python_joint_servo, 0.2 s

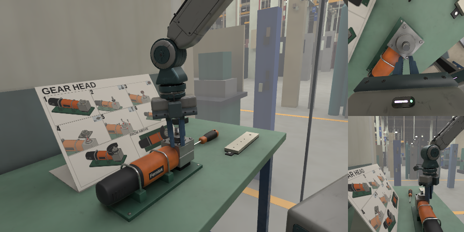R joints -37 26 -2 108 -1 48 61, 447 267 104, -1 -3 -100, -42 -91 4, 16. Torso joints 519. Base. Camera -13 522 313, 85 -46 -25, -49 -87 -6
arm.servo_j([-0.641, 0.457, -0.030, 1.885, -0.010, 0.832, 1.058])
arm.gripper.move(0.016)
torso.move(0.519)
base.move(0.000, 0.000, 0.000)

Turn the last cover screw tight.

arm.servo_j([-0.639, 0.460, -0.017, 1.876, 0.006, 0.811, 1.048])
arm.gripper.move(0.012)
base.move(0.000, 0.000, 0.001)
